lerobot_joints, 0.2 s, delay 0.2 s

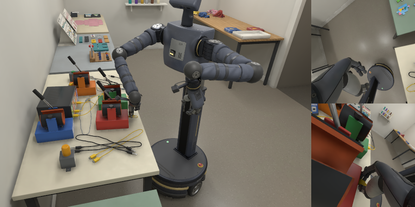R joints 75 6 -117 76 -87 94 26, 418 -84 844, 6 -5 -100, -65 -76 -1, 12, tips 13 32 124, 25 58 125, 7 60 126, -10 43 56, -22 42 51. L joints 91 70 -82 96 -80 112 -64, 438 373 1134, -23 -63 -74, 13 -78 62, 28, tips 15 -25 124, 24 -69 126, 6 -68 125, -10 -40 66, -22 -39 60. Torso joints 794. Base. Camera 1183 942 1711, -59 -62 -52, -74 67 4
{"right_j1.pos": 74.9, "right_j2.pos": 5.7, "right_j3.pos": -117.4, "right_j4.pos": 76.5, "right_j5.pos": -86.5, "right_j6.pos": 93.7, "right_j7.pos": 25.9, "right_grip.pos": 12, "right_thumb_x.pos": 12.7, "right_thumb_y.pos": 32.4, "right_thumb_z.pos": 123.5, "right_index_x.pos": 24.5, "right_index_y.pos": 58.4, "right_index_z.pos": 125.1, "right_middle_x.pos": 7.0, "right_middle_y.pos": 60.0, "right_middle_z.pos": 125.5, "right_ring_x.pos": -10.2, "right_ring_y.pos": 42.8, "right_ring_z.pos": 56.3, "right_little_x.pos": -21.9, "right_little_y.pos": 41.5, "right_little_z.pos": 51.4, "left_j1.pos": 91.3, "left_j2.pos": 70.3, "left_j3.pos": -82.5, "left_j4.pos": 95.9, "left_j5.pos": -79.6, "left_j6.pos": 111.6, "left_j7.pos": -64.1, "left_grip.pos": 29, "left_thumb_x.pos": 14.8, "left_thumb_y.pos": -25.4, "left_thumb_z.pos": 124.5, "left_index_x.pos": 24.1, "left_index_y.pos": -68.6, "left_index_z.pos": 125.9, "left_middle_x.pos": 6.4, "left_middle_y.pos": -68.2, "left_middle_z.pos": 124.9, "left_ring_x.pos": -9.8, "left_ring_y.pos": -40.4, "left_ring_z.pos": 65.8, "left_little_x.pos": -21.6, "left_little_y.pos": -39.4, "left_little_z.pos": 59.8, "t1.pos": 794.0, "forward.pos": 0.0, "left.pos": 0.0, "turn_left.pos": 0.0}

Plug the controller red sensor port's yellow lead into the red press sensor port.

{"right_j1.pos": 75.0, "right_j2.pos": 5.6, "right_j3.pos": -117.4, "right_j4.pos": 73.9, "right_j5.pos": -86.9, "right_j6.pos": 93.9, "right_j7.pos": 23.6, "right_grip.pos": 0, "right_thumb_x.pos": 20.3, "right_thumb_y.pos": 61.1, "right_thumb_z.pos": 111.7, "right_index_x.pos": 19.6, "right_index_y.pos": 39.6, "right_index_z.pos": 117.1, "right_middle_x.pos": 5.7, "right_middle_y.pos": 46.3, "right_middle_z.pos": 119.2, "right_ring_x.pos": -10.3, "right_ring_y.pos": 43.0, "right_ring_z.pos": 56.0, "right_little_x.pos": -21.4, "right_little_y.pos": 41.5, "right_little_z.pos": 52.1, "left_j1.pos": 91.2, "left_j2.pos": 69.7, "left_j3.pos": -82.6, "left_j4.pos": 95.2, "left_j5.pos": -79.8, "left_j6.pos": 111.6, "left_j7.pos": -64.3, "left_grip.pos": 29, "left_thumb_x.pos": 14.8, "left_thumb_y.pos": -25.5, "left_thumb_z.pos": 124.5, "left_index_x.pos": 24.1, "left_index_y.pos": -69.0, "left_index_z.pos": 126.0, "left_middle_x.pos": 6.5, "left_middle_y.pos": -68.2, "left_middle_z.pos": 124.9, "left_ring_x.pos": -9.7, "left_ring_y.pos": -40.5, "left_ring_z.pos": 65.7, "left_little_x.pos": -21.4, "left_little_y.pos": -39.4, "left_little_z.pos": 60.2, "t1.pos": 794.0, "forward.pos": 0.0, "left.pos": 0.0, "turn_left.pos": 0.0}
